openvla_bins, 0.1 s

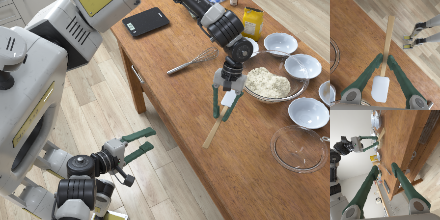R -52 93 1025, 69 -30 66, -15 83 54, 42. L 197 18 1128, -12 85 51, -88 -33 34, 15. Camera 1087, -9 -60 -79

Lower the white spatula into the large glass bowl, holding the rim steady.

133 128 133 134 133 127 87 126 124 128 129 134 135 0
